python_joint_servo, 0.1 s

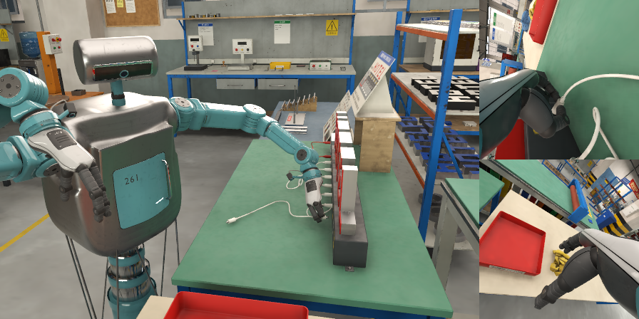R joints 145 79 -98 120 92 -91 41, 416 -355 371, 0 0 -100, 100 0 0, 96, tips 15 -12 123, 21 106 124, 4 106 125. L joints 69 69 -80 84 109 -34 -78, 553 392 27, 38 16 -91, -37 93 0, 1, tips 18 -36 106, 19 -59 107, 6 -45 62. Torso joints 287. Base. Camera 1009 -686 675, -56 76 -35, 81 58 -3
right.servo_j([2.526, 1.382, -1.702, 2.102, 1.614, -1.583, 0.718])
right.gripper.move(0.096)
right.move_thumb(0.015, -0.012, 0.123)
right.move_index(0.021, 0.106, 0.124)
right.move_middle(0.004, 0.106, 0.125)
left.servo_j([1.207, 1.196, -1.405, 1.474, 1.910, -0.595, -1.364])
left.gripper.move(0.001)
left.move_thumb(0.018, -0.036, 0.106)
left.move_index(0.019, -0.059, 0.107)
left.move_middle(0.006, -0.045, 0.062)
torso.move(0.287)
base.move(0.000, 0.000, 0.000)

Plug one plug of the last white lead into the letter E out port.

left.servo_j([1.209, 1.197, -1.407, 1.477, 1.905, -0.592, -1.356])
left.gripper.move(0.000)
left.move_thumb(0.019, -0.043, 0.102)
left.move_index(0.020, -0.051, 0.102)
left.move_middle(0.007, -0.045, 0.062)
